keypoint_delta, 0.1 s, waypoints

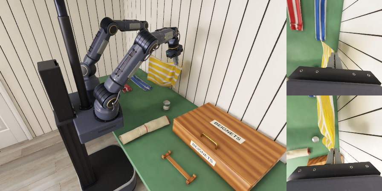R 235 416 1063, 26 95 17, 81 -31 50, 3. L 54 417 1353, 26 95 16, 80 -31 51, 2. Base. Camera 794, 0 55 84, 100 1 0

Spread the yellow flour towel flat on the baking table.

R499499500496501496503498501 L499499500504498501496501496 B426501500
